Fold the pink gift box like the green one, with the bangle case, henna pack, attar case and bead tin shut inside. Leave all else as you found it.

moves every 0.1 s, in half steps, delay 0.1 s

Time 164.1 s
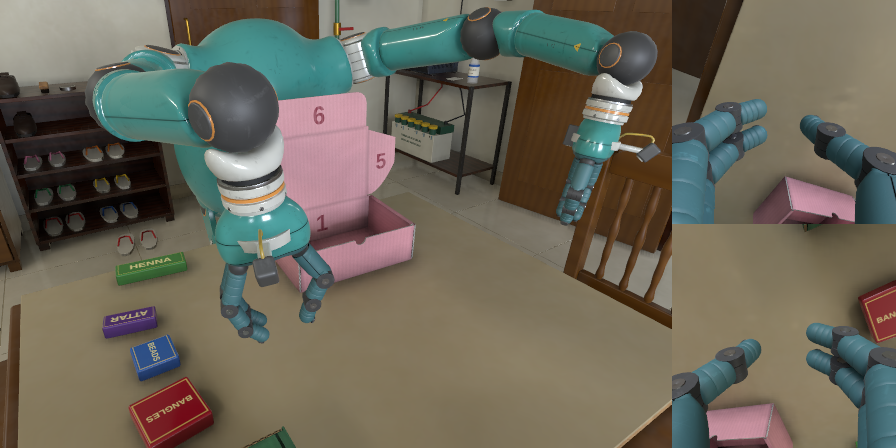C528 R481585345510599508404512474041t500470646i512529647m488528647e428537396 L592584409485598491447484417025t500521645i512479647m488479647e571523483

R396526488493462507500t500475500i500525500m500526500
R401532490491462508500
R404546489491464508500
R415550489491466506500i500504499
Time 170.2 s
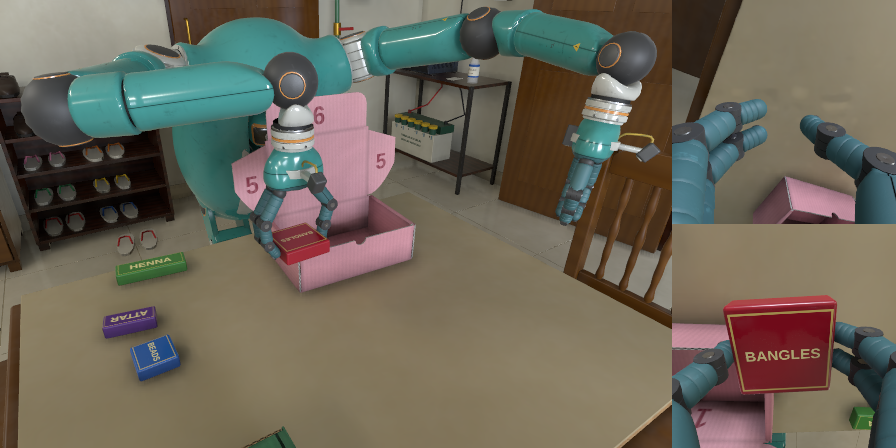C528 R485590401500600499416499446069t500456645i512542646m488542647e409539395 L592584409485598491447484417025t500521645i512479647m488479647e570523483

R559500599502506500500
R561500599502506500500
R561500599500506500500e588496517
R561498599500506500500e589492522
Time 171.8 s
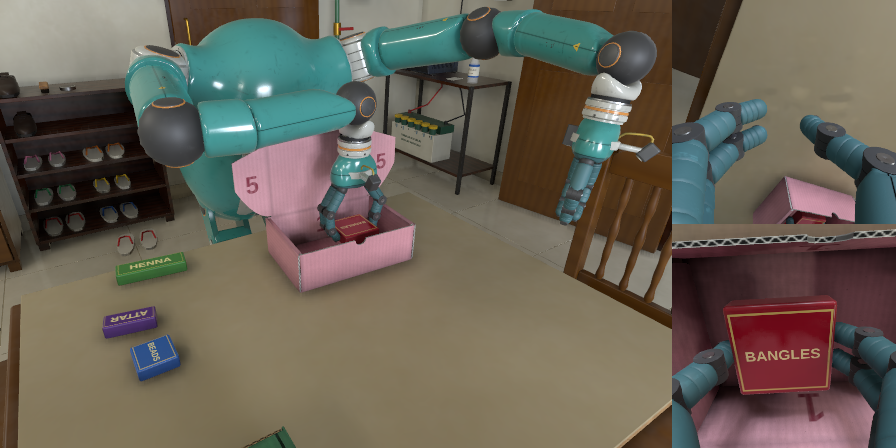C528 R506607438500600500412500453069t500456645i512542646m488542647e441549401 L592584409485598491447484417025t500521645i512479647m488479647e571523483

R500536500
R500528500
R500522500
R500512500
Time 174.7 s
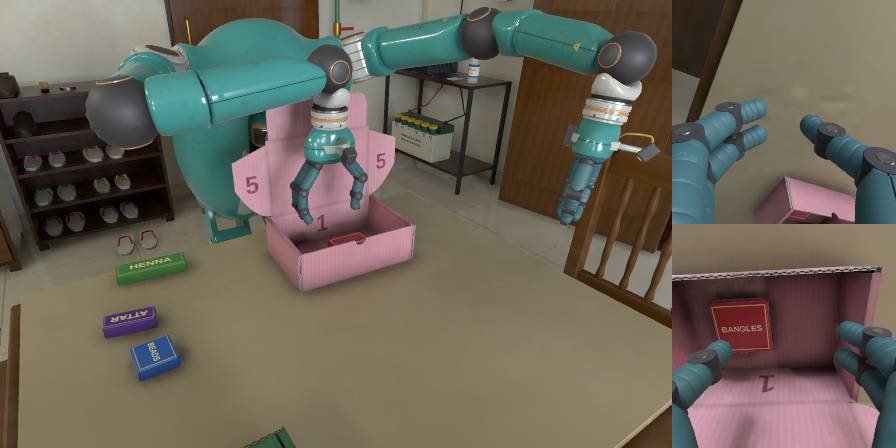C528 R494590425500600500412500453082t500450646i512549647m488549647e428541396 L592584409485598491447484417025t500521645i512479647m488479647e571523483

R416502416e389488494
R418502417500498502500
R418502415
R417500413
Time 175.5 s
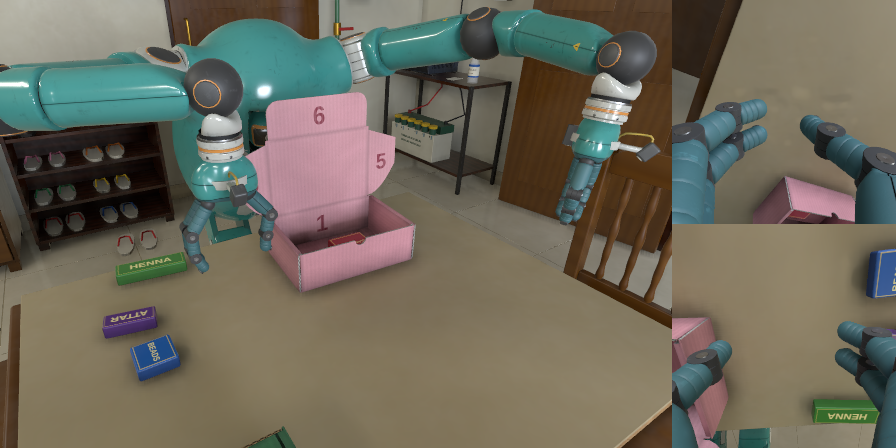C528 R458591389501600500413500451082t500450646i512549647m488549647e385537399 L592584409485598491447484417025t500521645i512479647m488479647e571523483

R418508417e449484523
R420520419
R423536420
R443536441498498500500
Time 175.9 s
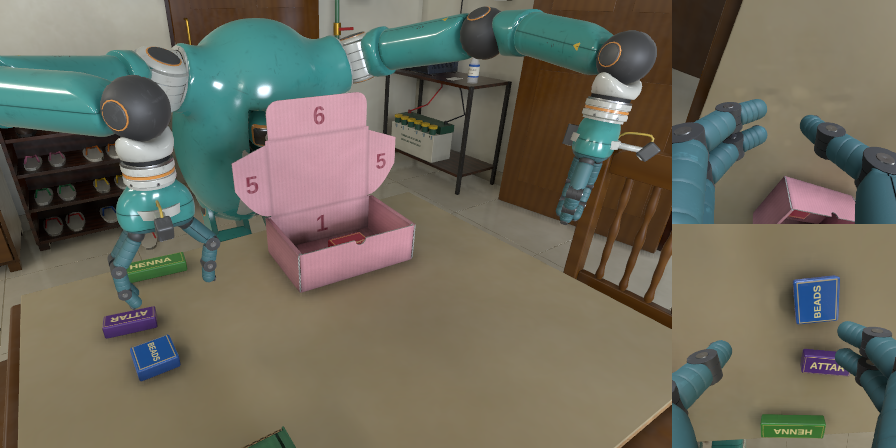C528 R440594371500600501413500450082t500450646i512549647m488549647e374534404 L592584409485598491447484417025t500521645i512479647m488479647e571523483

R473518472
hold
hold
hold
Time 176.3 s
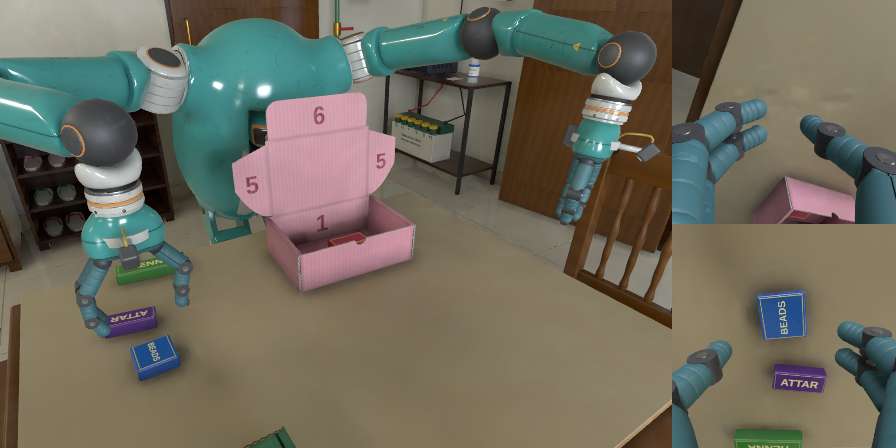C528 R435598365500600500414500449082t500450646i512549647m488549647e371536405 L592584409485598491447484417025t500521645i512479647m488479647e571523483

hold
R502524498500498500500t500506500i500496500m500496500
R502546498500494500500m500495500
R499554496500494500500i500495500
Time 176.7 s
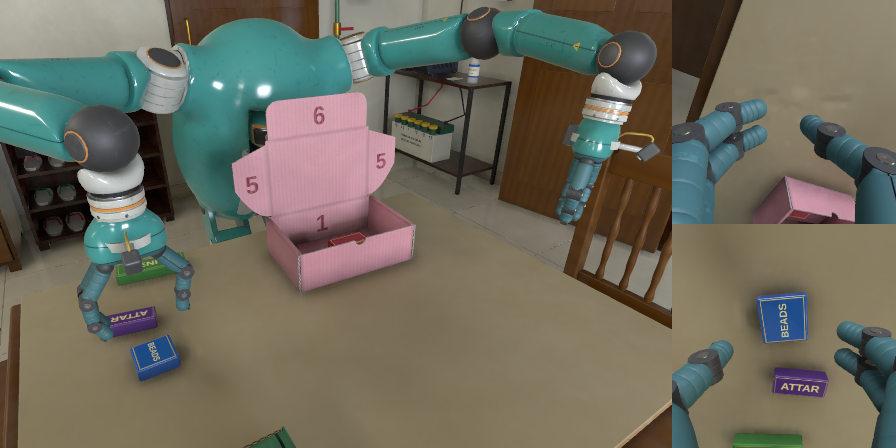C528 R435601365500600500414500449077t500453646i512547647m488547647e371536405 L592584409485598491447484417025t500521645i512479647m488479647e571523483

R499550496500496500500t500501500i500499500m500499500
R500544498t500505500i500496500m500496500
R500538500500498500500t500498500i500499500m500499500
R500534500t500499500
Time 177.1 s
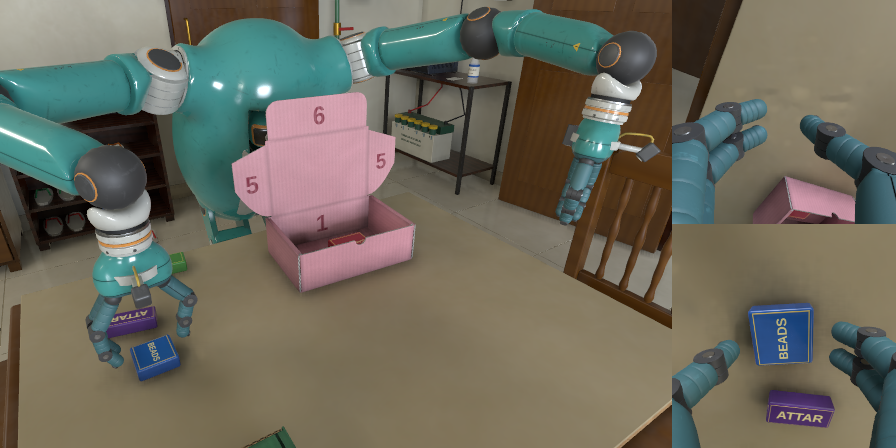C528 R435611364500600500416500446069t500457646i512544647m488543647e372540404 L592584409485598491447484417025t500521645i512479647m488479647e571523483

R500532500
R500520500
hold
R500500500
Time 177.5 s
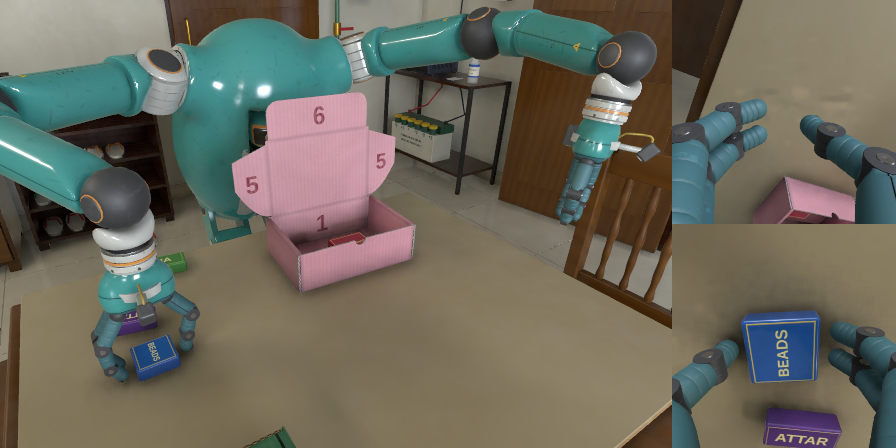C528 R435617364500600500416500446071t500455646i512543647m488543647e373543404 L592584409485598491447484417025t500521645i512479647m488479647e571523483

hold
Rt500504500i500496500m500496500
Rt500505500i500495500m500495500
Rt500505500i500495500m500495500
Rt500505500i500495500m500495500
Rt500505500i500495500m500495500
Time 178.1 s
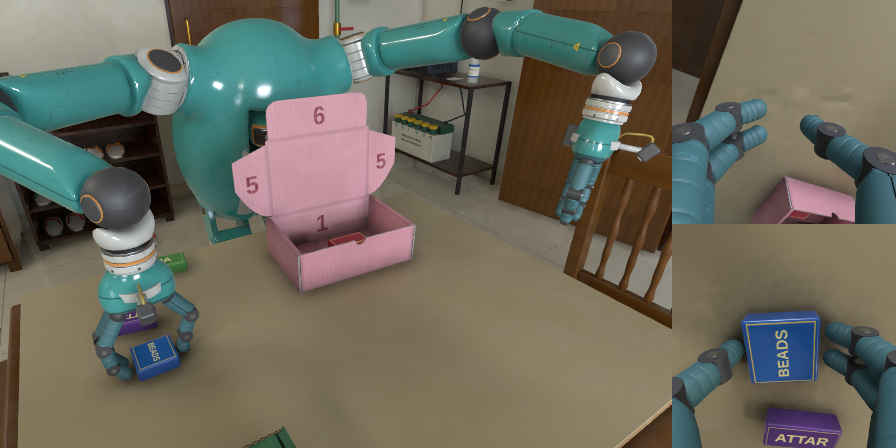C528 R435616365500600500416500446062t500460646i512539647m488539647e373543404 L592584409485598491447484417025t500521645i512479647m488479647e571523483

Rt500505500i500495500m500495500
Rt500505500i500495500m500495500
Rt500505500i500495500m500495500
Rt500502500i500498500m500499500
Rt500507498i500495499m500495499
Rt500513497i500491498m500491498
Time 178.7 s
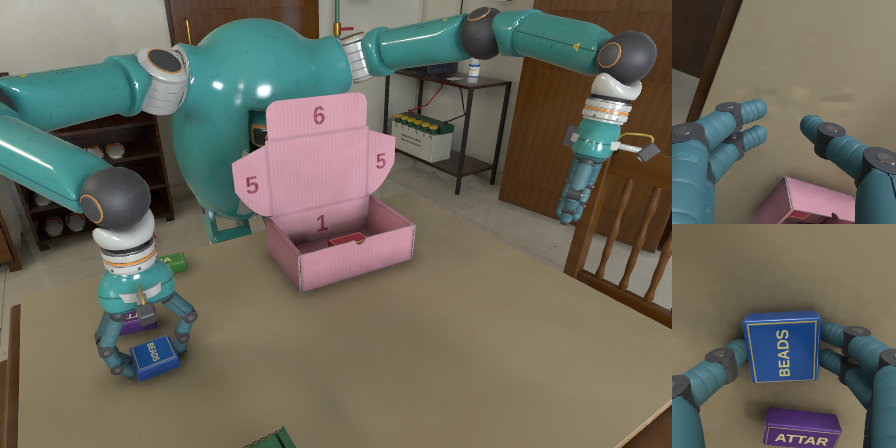C528 R435616364500600500416500446052t500465646i512534647m488534647e373543404 L592584409485598491447484417025t500521645i512479647m488479647e571523483

Rt500514497i500490498m500490498
Rt500514497i500489498m500489498
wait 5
R500494500
R500480500
R500462500
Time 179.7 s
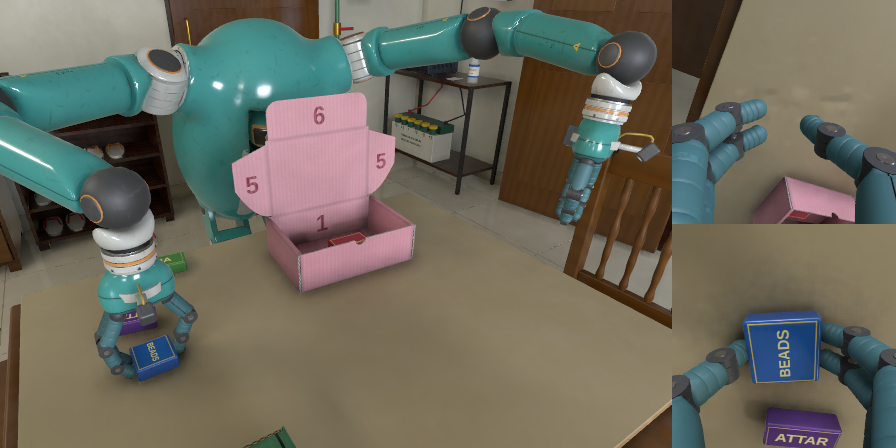C528 R435616365500600500416500446050t500466645i512533647m488533646e373543404 L592584409485598491447484417025t500521645i512479647m488479647e571523483

R500440502
R500420502
R505410505500504500500
R513416514500512500500
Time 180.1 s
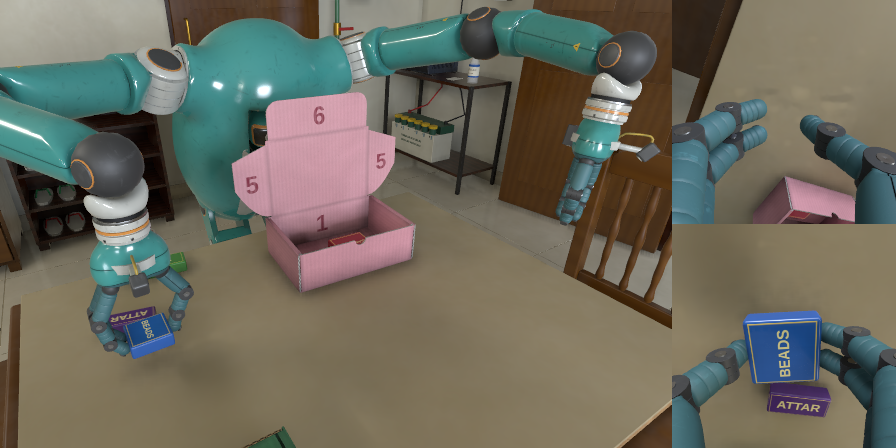C528 R435604365500600500416500446050t500466645i512533647m488533646e371538405 L592584409485598491447484417025t500521645i512479647m488479647e571523483

R528438533500526500500e509474496
R544462555500540500500
R558482573500552500500
R568494581500560500500
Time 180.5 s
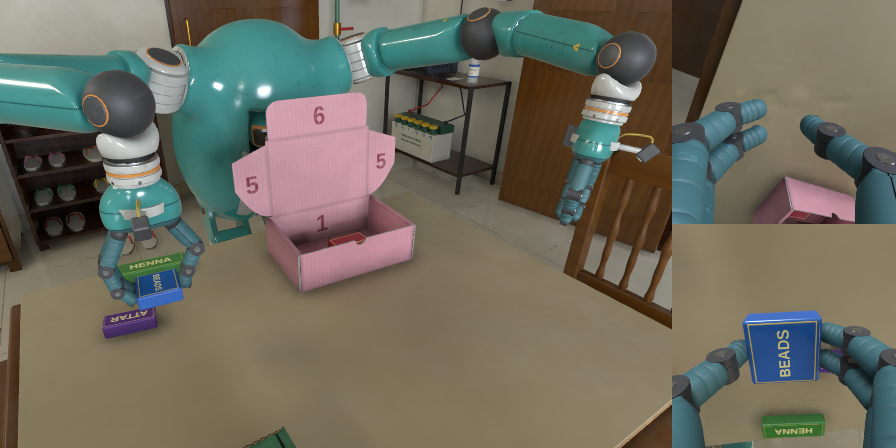C528 R441590372500600499408500462050t500466645i512533647m488533646e373533404 L592584409485598491447484417025t500521645i512479647m488479647e571523483

R571500587500564500500
R571502587500566498500
R573500586500566498500
R573500586502566498500e565504478
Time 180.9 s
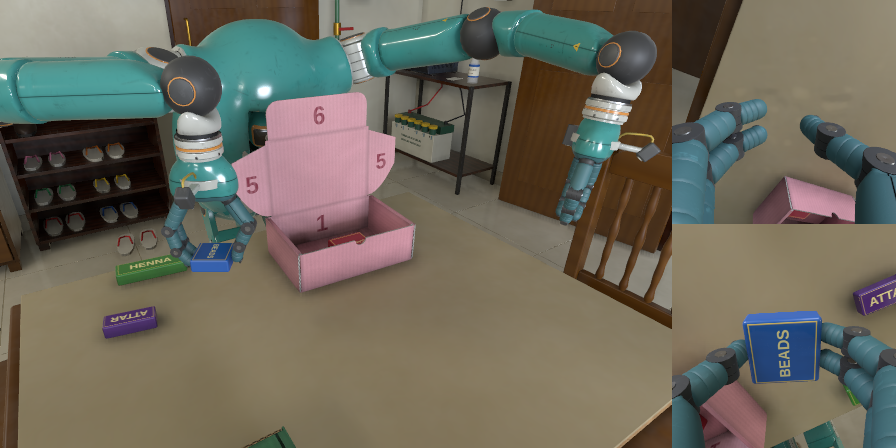C528 R456590390500600499400500506050t500466645i512533647m488533646e381535400 L592584409485598491447484417025t500521645i512479647m488479647e571523483

R573500586502566498500
R571500587502566498500
R571502589502566500500
R571500587500566500500
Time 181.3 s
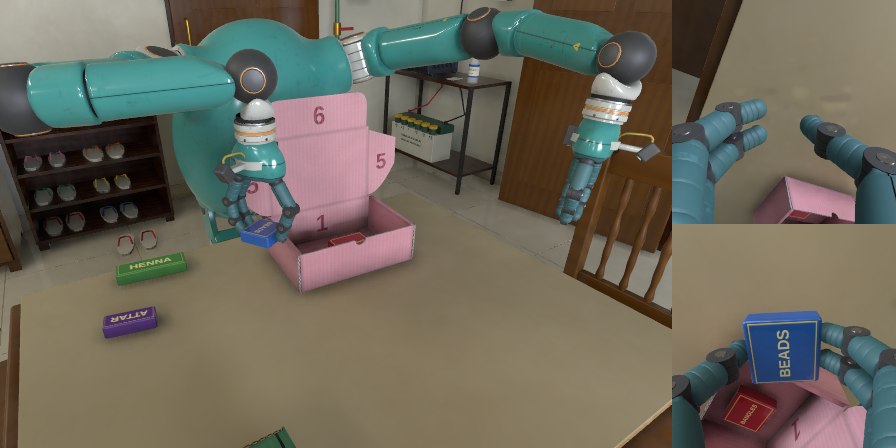C528 R471590409500600500415500552050t500466645i512533647m488533646e397537396 L592584409485598491447484417025t500521645i512479647m488479647e571523483

R573500586500566498500
R568500581500562498500e594494503
R542500551502540500500e558494504
hold
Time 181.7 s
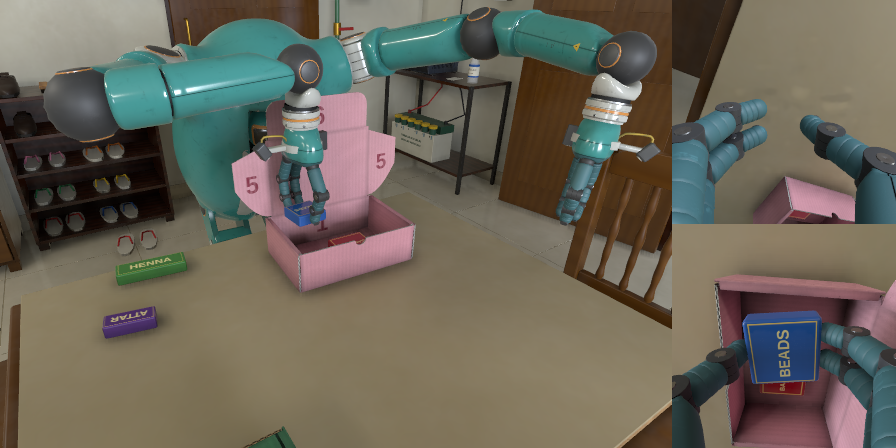C528 R486590427500600499447500585050t500466645i512533647m488533646e419537395 L592584409485598491447484417025t500521645i512479647m488479647e571523483

R498500500
hold
R500504500
R500526500
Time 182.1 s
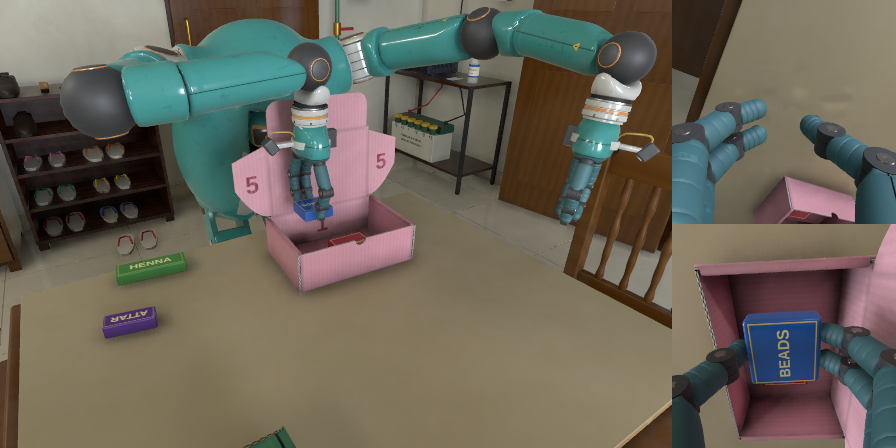C528 R488590429500600500453500588050t500466645i512533647m488533646e421537395 L592584409485598491447484417025t500521645i512479647m488479647e571523483

R498552500
R498564500
R500562500500500498500
R500560502
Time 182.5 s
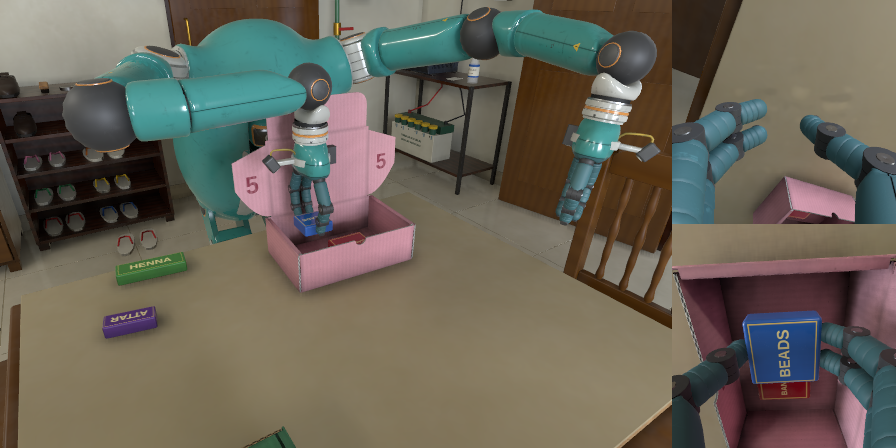C528 R487599429499600500453500588050t500466645i512533647m488533646e421542395 L592584409485598491447484417025t500521645i512479647m488479647e571523483

R500558500
R500548500
R500536500
R500526500
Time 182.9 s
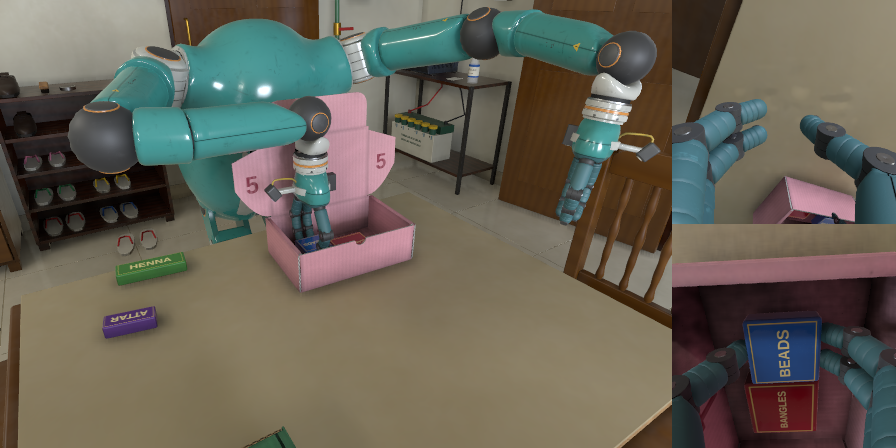C528 R488611430500600500453500588050t500466645i512533647m488533646e421549395 L592584409485598491447484417025t500521645i512479647m488479647e571523483

R500522500
R500514500
hold
hold
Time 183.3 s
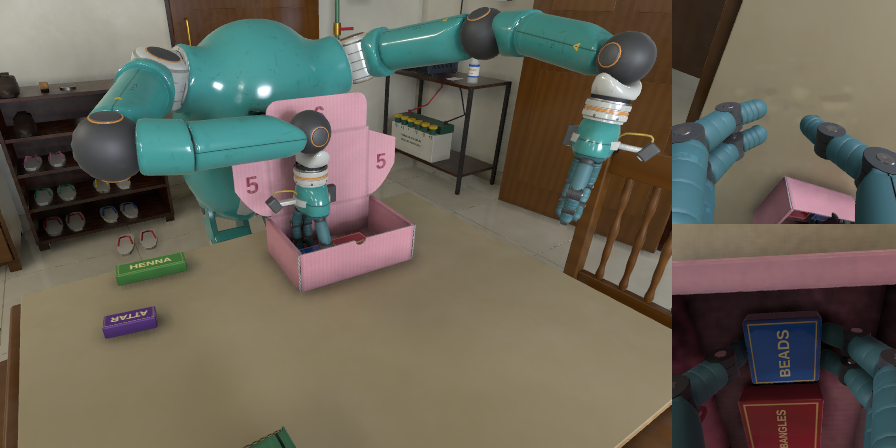C528 R488616430500600500453500588050t500466645i512533647m488533646e421552396 L592584409485598491447484417025t500521645i512479647m488479647e571523483

Rt500510498i500492499m500492499
Rt500504500i500497500m500497500
Rt500499500i500501500m500501500
Rt500498500i500502500m500502500
Rt500497500i500503500m500503500
Rt500496500i500504500m500504500
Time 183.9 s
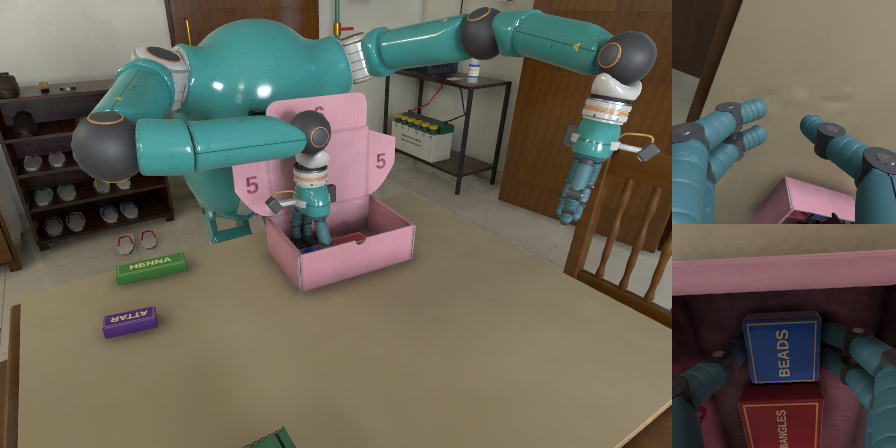C528 R488616430500600500453500588054t500463646i512535647m488535647e421552396 L592584409485598491447484417025t500521645i512479647m488479647e571523483

Rt500496500i500505500m500505500
hold
hold
hold
hold
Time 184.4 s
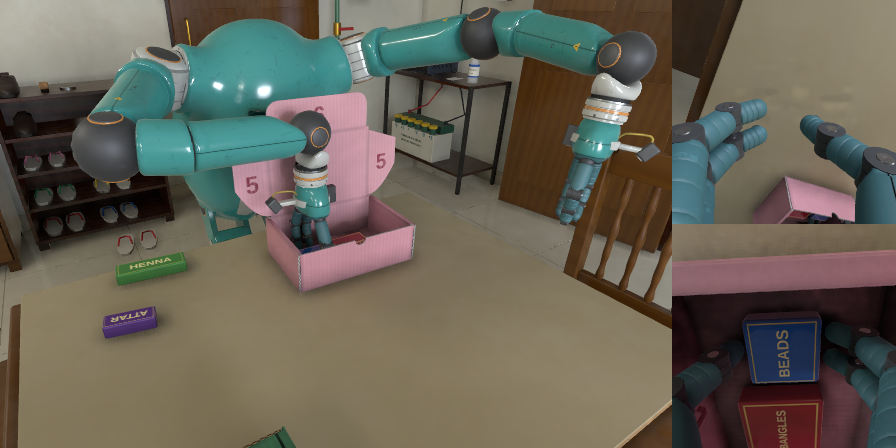C528 R487616430500600500453500588063t500459646i512540647m488540647e420552395 L592584409485598491447484417025t500521645i512479647m488479647e571523483

hold
R500498500
R500486500
R500468500
R500442500
R500420498e502448498
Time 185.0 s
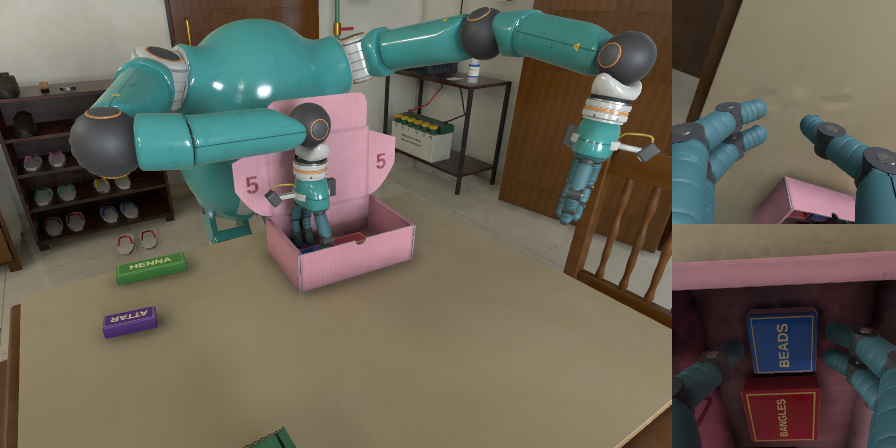C528 R487611430500600500453500588063t500459646i512540647m488540647e420551395 L592584409485598491447484417025t500521645i512479647m488479647e571523483

R495412493
R487414486
R468438467504502497500
R448464446507502495500
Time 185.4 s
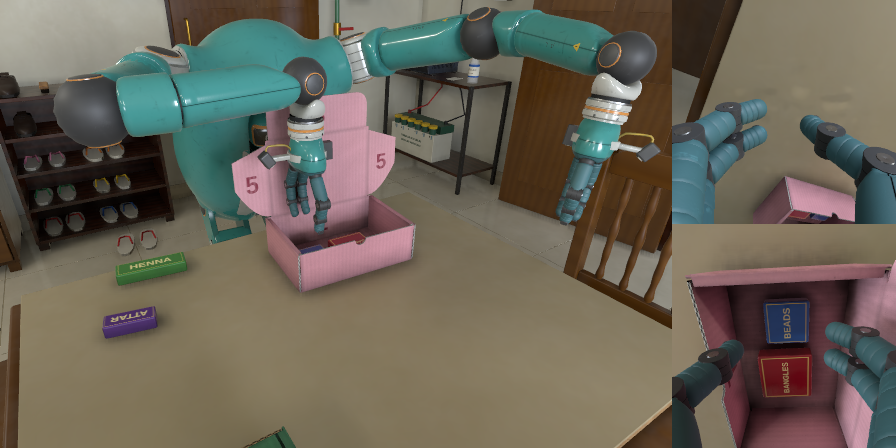C528 R486593427501600500453500588063t500459646i512540647m488540647e419540395 L592584409485598491447484417025t500521645i512479647m488479647e571523483

R430486429507500495500
R421496421507500493500
R418500417509502492500
R420500419509502492500
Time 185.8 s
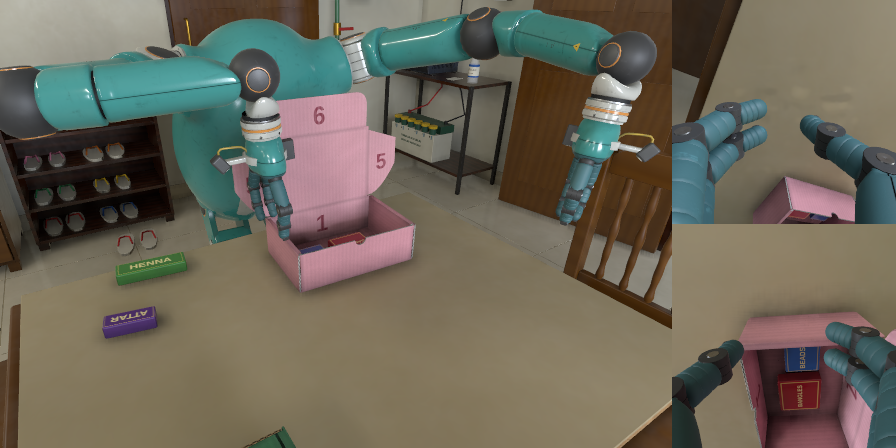C528 R471590412507600506454498589063t500459646i512540647m488540647e396537396 L592584409485598491447484417025t500521645i512479647m488479647e571523483

R422500427507500493500e405482535
R422502439507500493500e414476540
R422502463509502492500
R425502491509502492500
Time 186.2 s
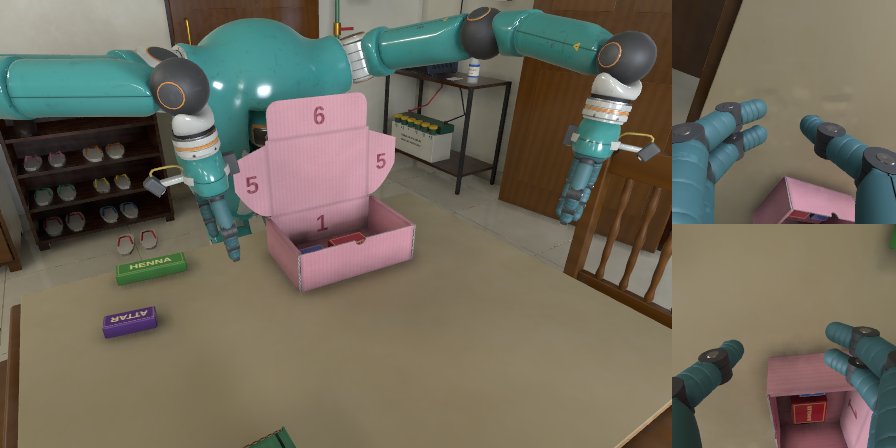C528 R454590398513598512454495589063t500459646i512540647m488540647e375534404 L592584409485598491447484417025t500521645i512479647m488479647e571523483

R429502521507500493500
R431502545507500493500
R433504567509500492500
R434504583509502492500
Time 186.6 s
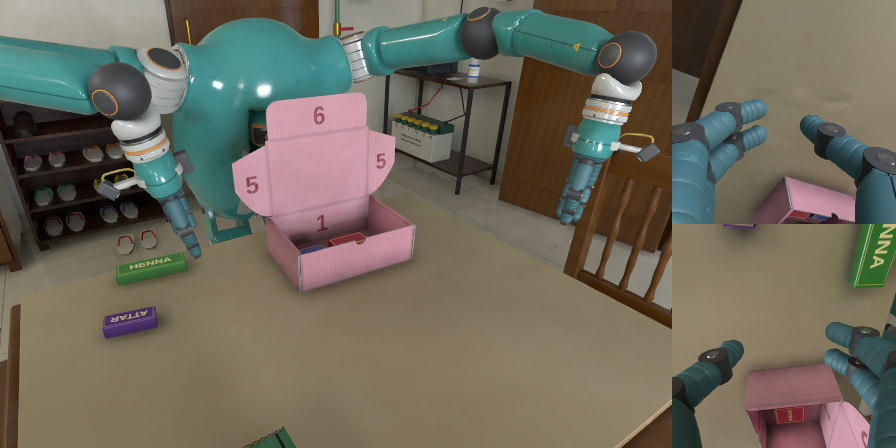C528 R438590404519597517455493589063t500459646i512540647m488540647e359527416 L592584409485598491447484417025t500521645i512479647m488479647e570523483

R430506586509502492500
R426512572509500492500e455440602
R416524542511500492500
R413532512511500492500
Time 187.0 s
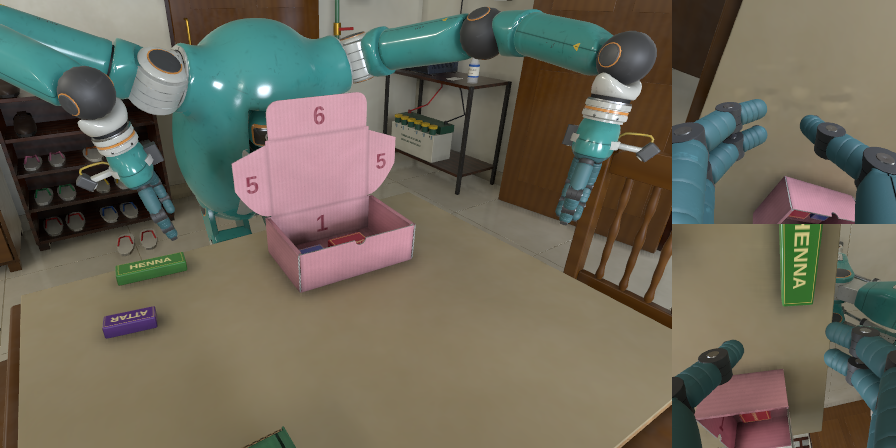C528 R423592420525594522455491589063t500459646i512540647m488540647e347513436 L592584409485598491447484417025t500521645i512479647m488479647e570523483

R441522498
R479508498502500500500
hold
hold
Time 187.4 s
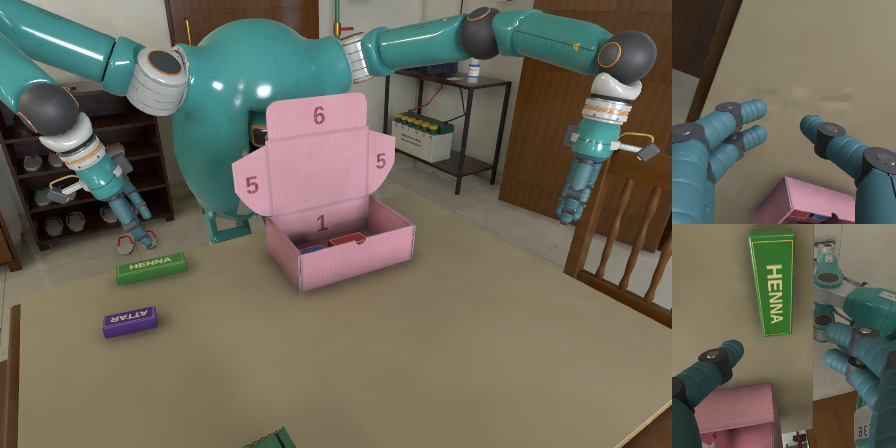C528 R413596420528593526455489589063t500459646i512540647m488540647e344508446 L592584409485598491447484417025t500521645i512479647m488479647e571523483

R498530500t500503500i500496500m500496500
R498560498500498500500t500504500i500497500m500497500
R500566498t500503500i500497500m500497500
R500556500t500504500i500497500m500497500
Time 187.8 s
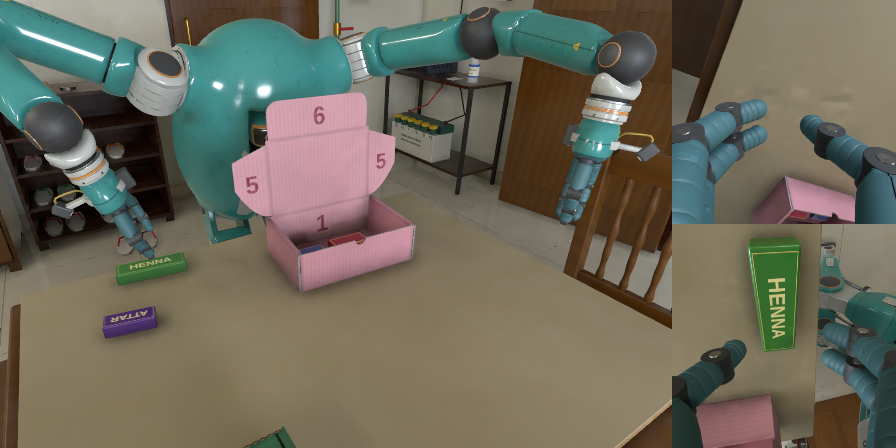C528 R413604420527593526455488588058t500462646i512537647m488537647e345509443 L592584409485598491447484417025t500521645i512479647m488479647e571523483

R500550500t500501500i500499500m500499500
R500544500
R500526500t500499500
hold
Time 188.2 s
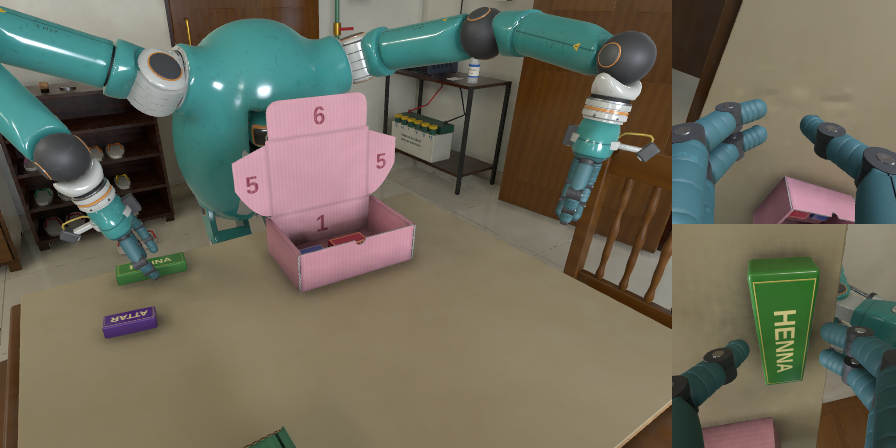C528 R413614420527593526455488588055t500464646i512536647m488536647e346514436 L592584409485598491447484417025t500521645i512479647m488479647e571523483

R500500500
hold
Rt500504500i500495500m500496500
Rt500505500m500495500
Rt500505500i500495500m500495500
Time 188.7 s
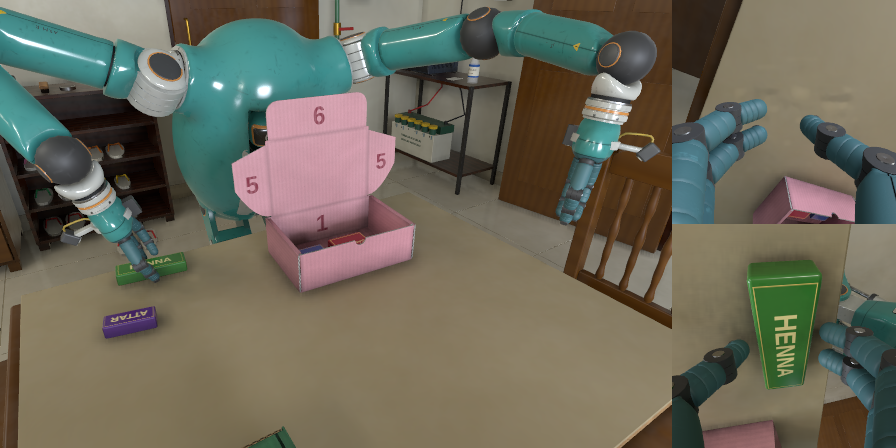C528 R413615420527593526455489588052t500465646i512534647m488534647e347514436 L592584409485598491447484417025t500521645i512479647m488479647e571523483

Rt500505500i500495500m500495500
Rt500505500i500494500m500495500
Rt500505500i500494500m500495500
Rt500505500i500494500m500495500
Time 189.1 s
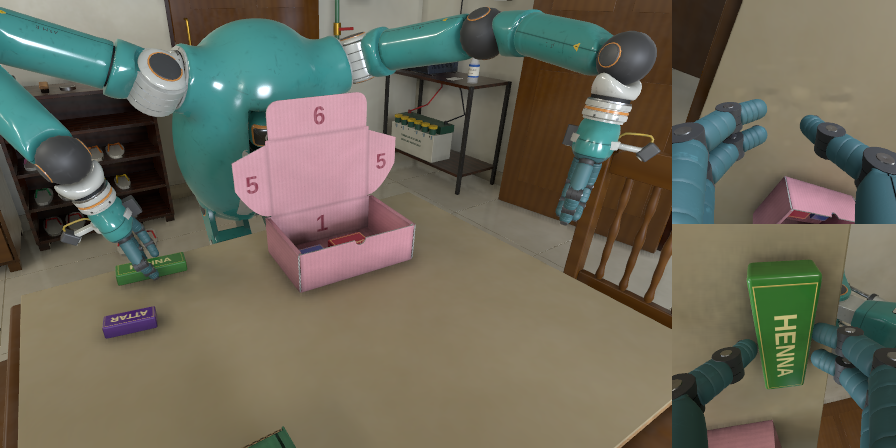C528 R413615420527593526455489588040t500471646i512528647m488528647e347514436 L592584409485598491447484417025t500521645i512479647m488479647e571523483

Rt500501500i500499500m500495500
Rt500502499i500498499m500499499
Rt500507498i500494498m500496499
Rt500513496i500491497m500493498
Rt500515495i500489497m500490497
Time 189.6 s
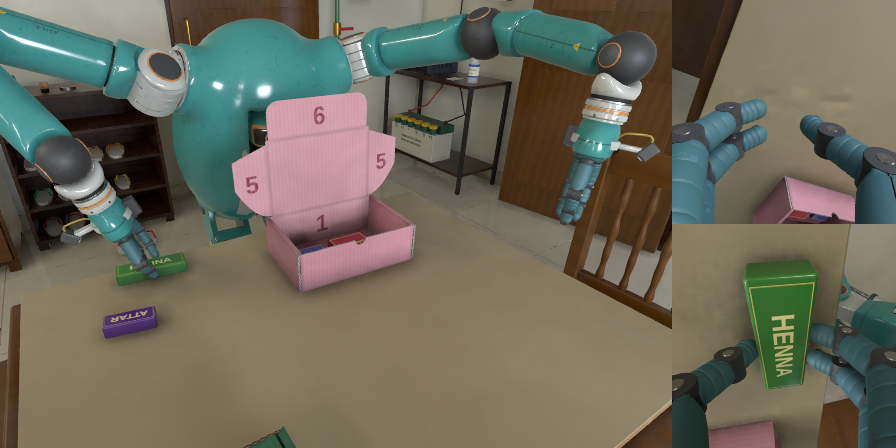C528 R413615420527593526455489588037t500472646i512526647m488526646e346514436 L592584409485598491447484417025t500521645i512479647m488479647e571523483

Rt500514496
hold
Ri500489497m500491498
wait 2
R500498500
R500492500
R500470500
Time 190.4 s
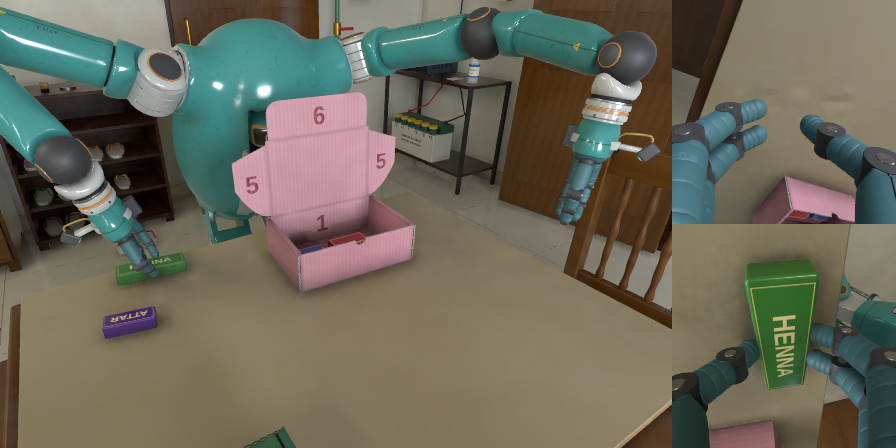C528 R413615420527593526455489588034t500474645i512526646m488525646e346514436 L592584409485598491447484417025t500521645i512479647m488479647e571523483

R500444500
R500418500e486474547
R502404498e487478549
R516412487e492492524
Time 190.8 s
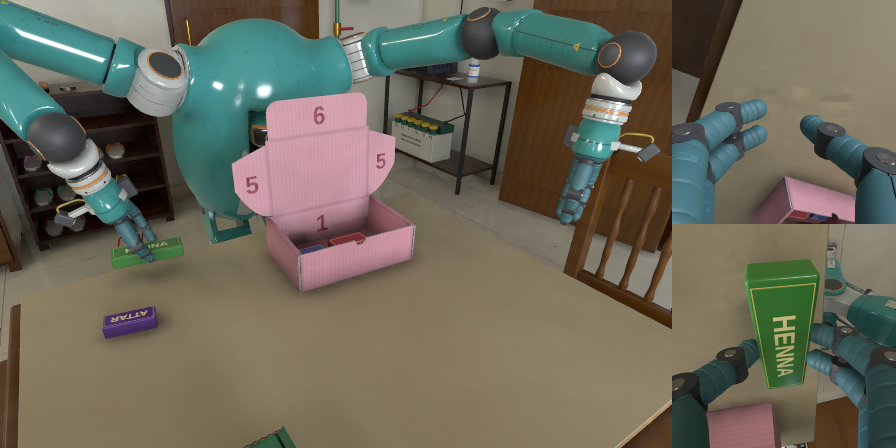C528 R413604420527593526455489588034t500474645i512526646m488525646e345510442 L592584409485598491447484417025t500521645i512479647m488479647e571523483

R532430472
R556458449500498500500
R575482432
R587496421500498500500
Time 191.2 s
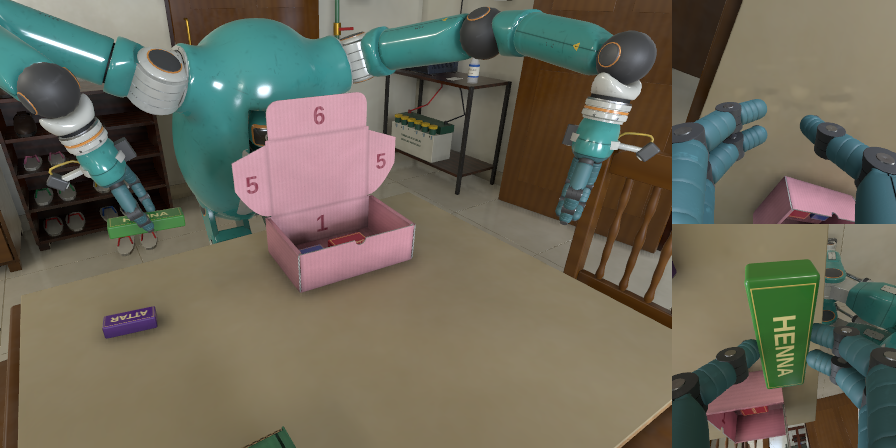C528 R419588414527593526454489588034t500474645i512526646m488526646e345511440 L592584409485598491447484417025t500521645i512479647m488479647e570523483

R589500421
R590500435
R591500453500498498500
R589500478e568540437
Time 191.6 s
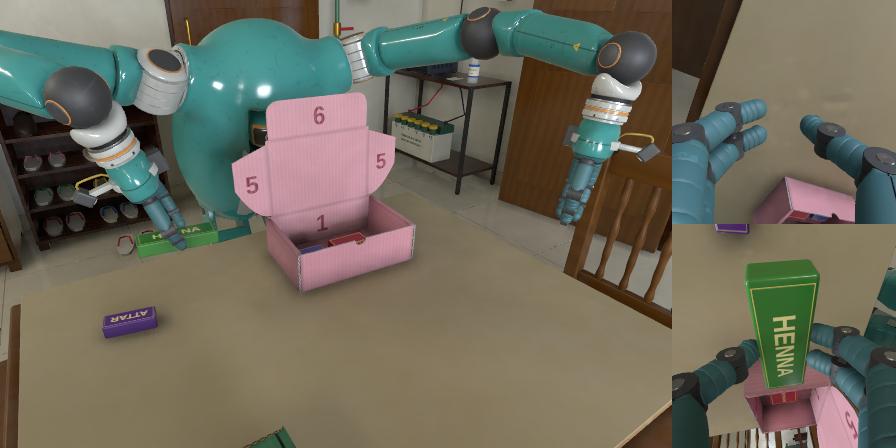C528 R438588399527593527453488588034t500474645i512526646m488525646e357526418 L592584409485598491447484417025t500521645i512479647m488479647e571523483

R588500502
R587498533498500500500
R585500556498498500500
R586500572
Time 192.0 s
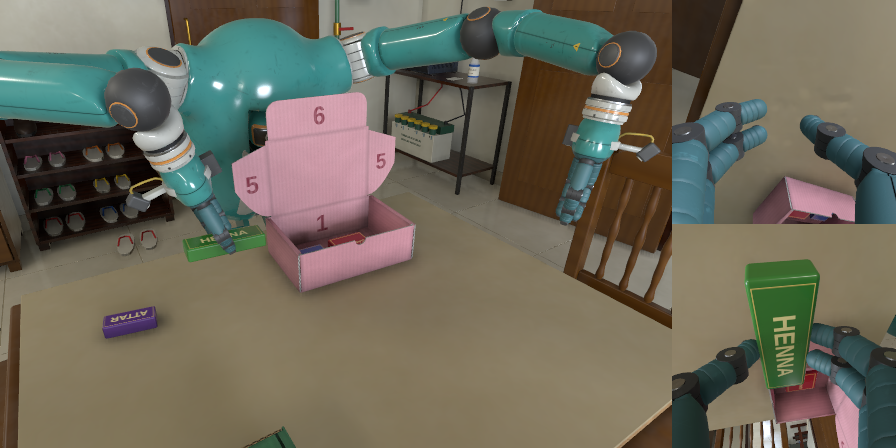C528 R458588399526593527452488587034t500474645i512526646m488525646e371533406 L592584409485598491447484417025t500521645i512479647m488479647e570523483

R586500580500498498500
R586500584
R587500586e586510472
R587500586500498500500e597506476
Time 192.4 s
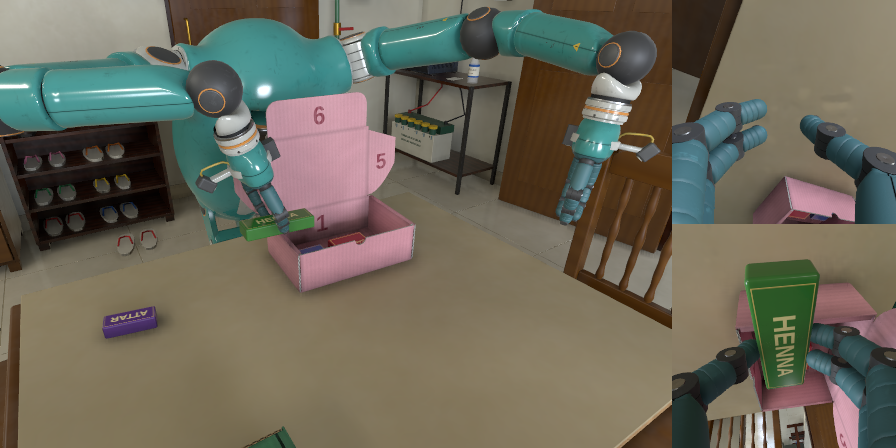C528 R476588415526593527451489586034t500474645i512526646m488525646e386538398 L592584409485598491447484417025t500521645i512479647m488479647e570523483

R579500579
R549500548
R517500517
hold
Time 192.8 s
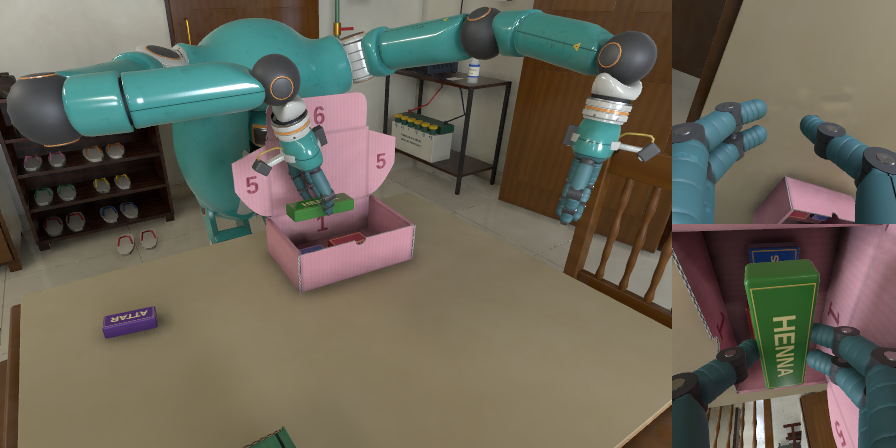C528 R492588431525593527450489586034t500474645i512526646m488525646e405539395 L592584409485598491447484417025t500521645i512479647m488479647e570523483

hold
R500528502
R501554504
R499566504
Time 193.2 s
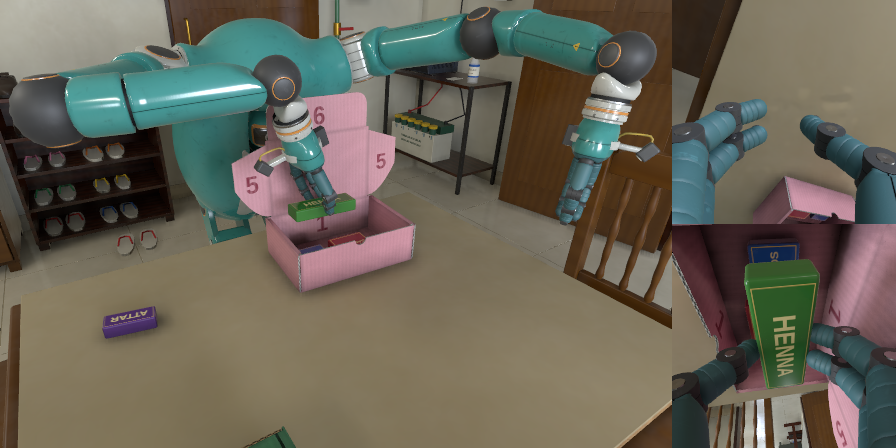C528 R492590431525593527450489586034t500474645i512526646m488525646e405540395 L592584409485598491447484417025t500521645i512479647m488479647e570523483

R498564500500500498500
R500552500
R500540500
R500530500
